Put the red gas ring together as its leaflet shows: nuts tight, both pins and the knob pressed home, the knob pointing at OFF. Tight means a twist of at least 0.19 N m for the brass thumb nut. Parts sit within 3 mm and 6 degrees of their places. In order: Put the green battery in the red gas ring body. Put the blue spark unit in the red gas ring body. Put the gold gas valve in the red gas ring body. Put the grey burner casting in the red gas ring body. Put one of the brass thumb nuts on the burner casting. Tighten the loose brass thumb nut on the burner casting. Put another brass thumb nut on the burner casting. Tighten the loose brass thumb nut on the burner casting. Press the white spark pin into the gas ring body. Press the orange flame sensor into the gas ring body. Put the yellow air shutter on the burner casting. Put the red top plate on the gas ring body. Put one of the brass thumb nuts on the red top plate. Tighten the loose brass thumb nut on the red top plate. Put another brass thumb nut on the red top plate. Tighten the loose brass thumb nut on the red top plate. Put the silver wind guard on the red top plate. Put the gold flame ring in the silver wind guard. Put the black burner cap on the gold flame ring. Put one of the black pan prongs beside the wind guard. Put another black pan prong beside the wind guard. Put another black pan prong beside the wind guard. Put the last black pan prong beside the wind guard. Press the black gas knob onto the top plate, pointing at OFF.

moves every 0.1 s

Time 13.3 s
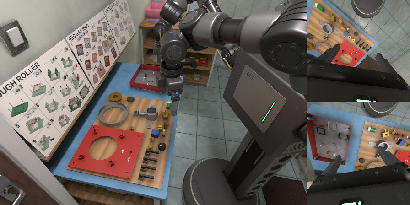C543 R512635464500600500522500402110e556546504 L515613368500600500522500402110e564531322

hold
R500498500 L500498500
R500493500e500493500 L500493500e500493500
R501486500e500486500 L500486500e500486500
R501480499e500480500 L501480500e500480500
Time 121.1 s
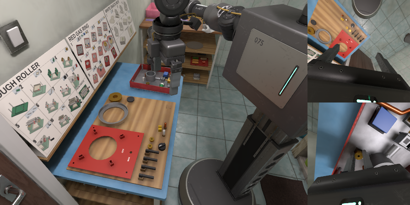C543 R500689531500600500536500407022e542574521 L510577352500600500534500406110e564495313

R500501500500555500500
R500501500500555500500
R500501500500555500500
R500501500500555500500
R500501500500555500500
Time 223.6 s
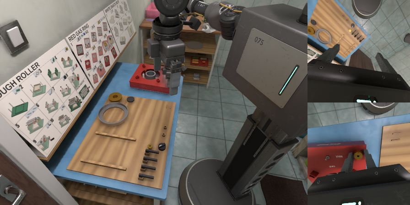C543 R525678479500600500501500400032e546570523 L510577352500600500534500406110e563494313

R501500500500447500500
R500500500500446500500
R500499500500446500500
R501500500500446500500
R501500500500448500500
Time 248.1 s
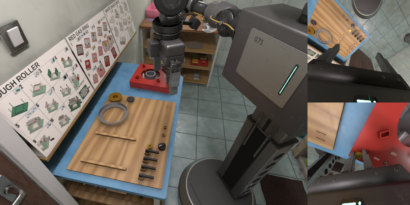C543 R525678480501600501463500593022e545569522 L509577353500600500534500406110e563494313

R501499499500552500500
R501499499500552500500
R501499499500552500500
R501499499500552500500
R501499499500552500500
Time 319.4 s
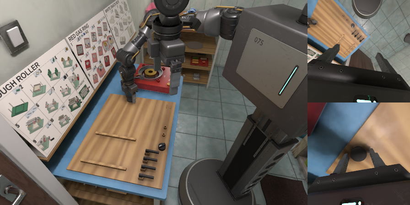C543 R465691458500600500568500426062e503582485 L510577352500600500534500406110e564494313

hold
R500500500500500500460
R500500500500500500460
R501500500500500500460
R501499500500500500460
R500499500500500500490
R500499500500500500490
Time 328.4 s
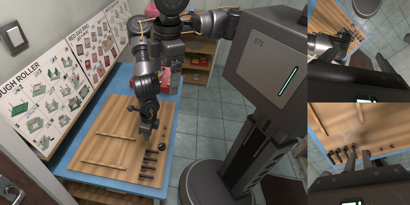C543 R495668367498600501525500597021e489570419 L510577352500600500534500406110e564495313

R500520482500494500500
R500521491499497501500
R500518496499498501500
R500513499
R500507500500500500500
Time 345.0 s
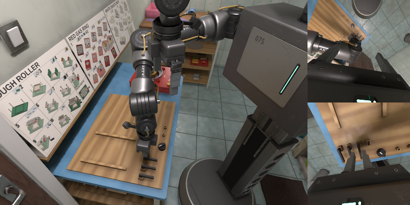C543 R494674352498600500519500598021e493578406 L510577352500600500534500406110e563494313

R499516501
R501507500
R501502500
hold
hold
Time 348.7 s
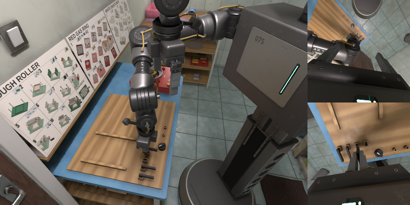C543 R493668355497600500518501598007e491575409 L510577352500600500534500406110e563494313

R497479521
R498490518
R498495512
R499498506
hold
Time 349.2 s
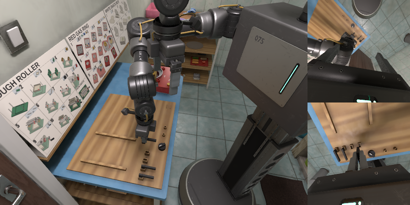C543 R492664362498600500518500598007e489570417 L509577353500600500534500406110e563494313

hold
hold
R499497508e498492504
R498496518500499500500e497486514
R496496532500497500500e495487527
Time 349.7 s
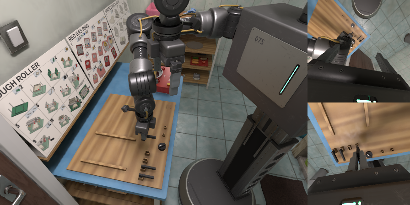C543 R491662367497600500517500598007e488568420 L510577352500600500534500406110e563494313

R495497543500495500500
R494499551500494499500
R493498554500494499500
R493499556500493499500
R494500555501492500500
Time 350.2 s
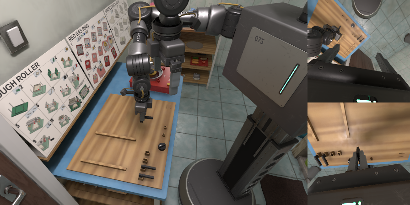C543 R488662395498600500506500600007e488565445 L509577353500600500534500406110e563494313

R494500555501491500500
R493500555500491500500
R493500556500490499500
R493500555501490499500
R493499554501490499500
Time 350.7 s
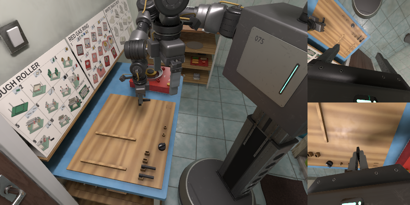C543 R484662424499600500488500599007e495564473 L510577353500600500534500406110e563494312

R494500554500491500500
R494500555500490500500
R493499554500490500500e526495538
R493499555501490500500
R493500554501491499500
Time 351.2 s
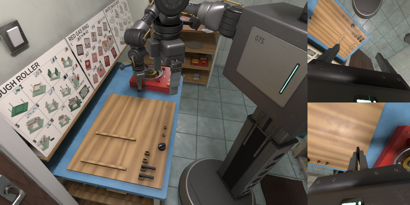C543 R480662453499600500470500595007e509562495 L510577353500600500534500406110e563494313

R493500555500491499500
R493500555500491500500
R494500556500491500500
R494499554500492500500
R493500552501493500500
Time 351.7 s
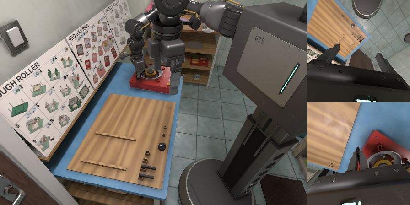C543 R476662483500600499455501590007e522564508 L510577353500600500534500406110e563494312

R493502549501494500500
R495504541501496500500
R496506532501497500500
R498507520
R499507511
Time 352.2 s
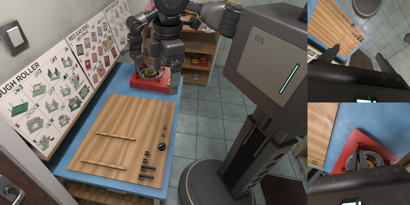C543 R474665500501600500450500587007e526565511 L510577353500600500534500406110e563494313

hold
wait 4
R500500500
hold
hold
hold
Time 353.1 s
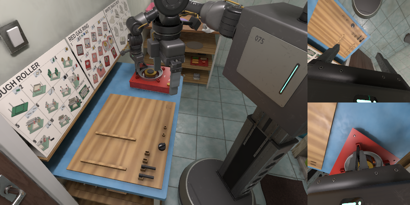C543 R474666501501600500450500587007e525566511 L510577353500600500534500406110e563494313

R500503500
R500507500500499500500
R500509500
R500507500
R500505500
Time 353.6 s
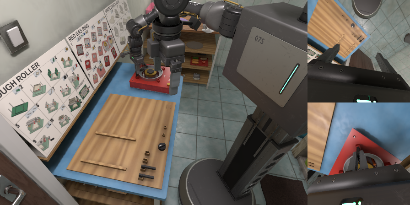C543 R474669501501600500449500586007e524567510 L509577353500600500534500406110e563494313

R500504500
R500503500
hold
hold
hold
R500504500
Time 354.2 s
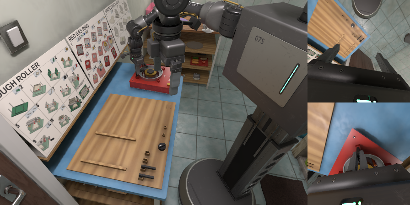C543 R474670501501600500449500586007e524567510 L510577352500600500534500406110e563494313

R500508500
R500508500
R500505500
R500502500
hold
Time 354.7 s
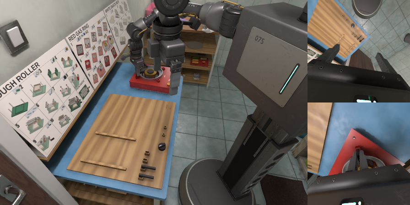C543 R474674501501600500449500586007e523569509 L510577352500600500534500406110e563494313

hold
R500500500500500500515
R500500500500500500511
hold
hold
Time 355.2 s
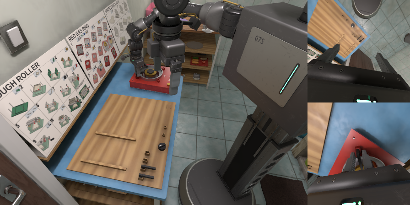C543 R474674501501600500449500586018e523569509 L510577352500600500534500406110e563494313

hold
hold
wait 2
R501491500
R501482499
R500476495500501500500
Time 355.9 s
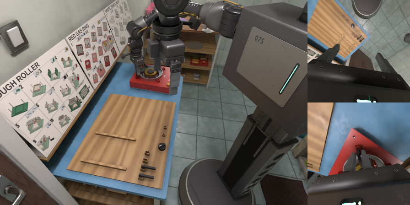C543 R474670501501600500449500586018e524567510 L509577353500600500534500406110e563494313

R501476489
R502478481499502499500
R503482473499503498500
R504488464500504497500
R504492455500504497503
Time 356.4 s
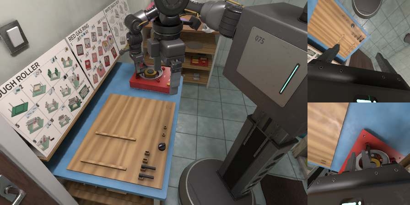C543 R475660489502600499454502589018e524564510 L510577353500600500534500406110e563494313

R505495448500505496500
R506498443499506495500e474495478
R507500442499507495500
R506499442499508495500
R507500444500508495500
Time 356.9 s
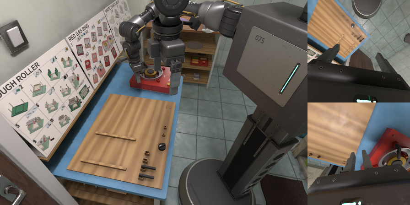C543 R478659460510599498464505593021e511563498 L510577352500600500534500406110e563494313

R507500442500508494500
R507500442500508494500
R506499442500508494500e475501461 Le500501500
R506499443500509494500e476502460
R506499442500509494500e479502457
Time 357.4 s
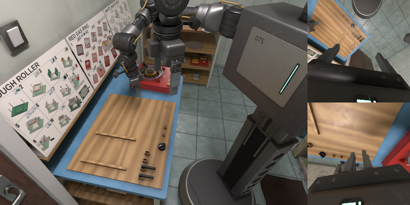C543 R482659430520598497480507598021e498565478 L510577352500600500534500406110e563494313

R507499442500509494500
R507499443501509494500
R507500443501508494500e485504452
R506500443501508495500e488497450
R506499443501508495500
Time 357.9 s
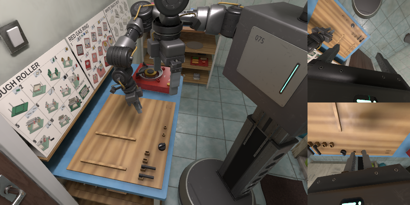C543 R485659399530595495497507600021e489566453 L509577353500600500534500406110e563494312

R506498442501508495500
R507499443501508495500
R507500443501507495500
R506500443501506495500
R506500443501506495500
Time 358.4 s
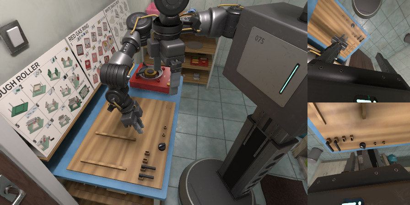C543 R489658368538592492511504599021e488570424 L510577353500600500534500406110e563494313

R506503449502505496500
R505506454501504497500
R504510461501504498500
R503514470501503499500
R502519480
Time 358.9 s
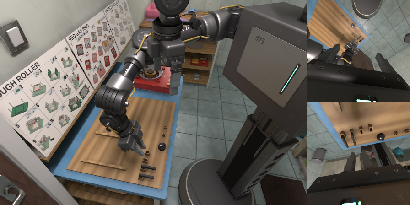C543 R492662346543590492518500598021e495575398 L510577352500600500534500406110e563494313

R500523488500501500500
R500528494
R500529498
R500523500
R500515501
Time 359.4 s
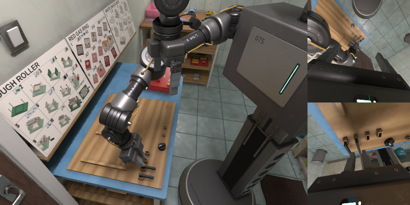C543 R492675342544590492519500598021e502584389 L510577352500600500534500406110e563494313

R500507500
hold
hold
hold
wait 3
R499506500
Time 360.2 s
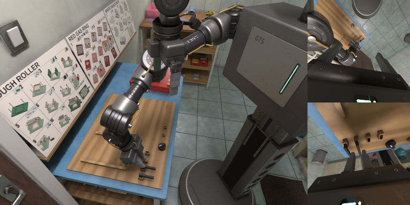C543 R492677342543590492519500598021e502586388 L510577352500600500534500406110e563494312

R499513500
R500518500500499500500
R500517499
R500514500
R500508500
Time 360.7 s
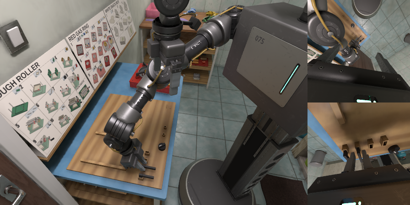C543 R491685342543590492518500598021e507592383 L510577352500600500534500406110e563494312

R500504500
hold
hold
R500500499500500500479
R500500500
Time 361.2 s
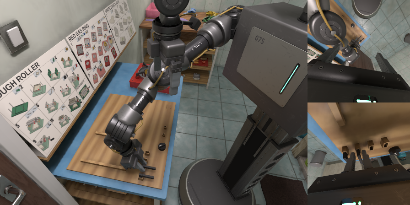C543 R491686342543590492519500598021e508593383 L510577352500600500534500406110e563494312

hold
hold
hold
hold
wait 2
R500493500
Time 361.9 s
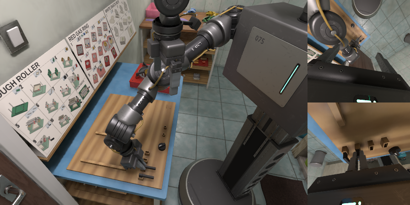C543 R491686342543590492519500598007e508593383 L510577352500600500534500406110e563494312

R500485500
R500476500
R500470501
R501463506
R502460512
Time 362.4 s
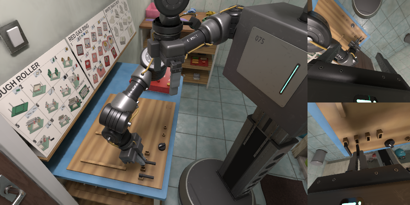C543 R491673343543590492519500598007e500583391 L510577352500600500534500406110e563494312

R503469518e479475537
R504479522e483480535
R504489519e490488528
R502494512
R502498506
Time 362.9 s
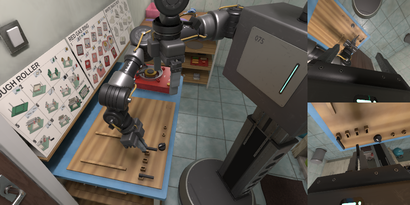C543 R493663352543590492519500598007e492574406 L510577353500600500534500406110e563494312

hold
hold
hold
R501498508499498500500
R502496518499496501500
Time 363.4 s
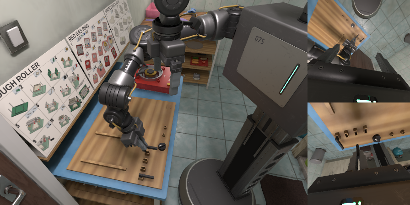C543 R493663353543590492517500598007e492574408 L510577352500600500534500406110e563494312

R504496532498492503500
R506498543497488505500
R506499551497483506500
R506499554497479507500
R506499555497476507500
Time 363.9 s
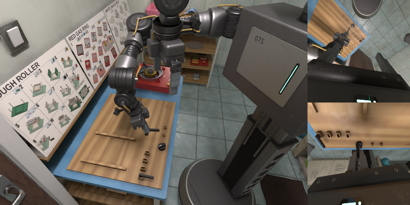C543 R495662376535593497491506599007e487569431 L510577353500600500534500406110e563494312

R507500554498475507500
R506500555498472508500e502483537
R507500556499470507500
R506500556500470507500
R506501556501468506500
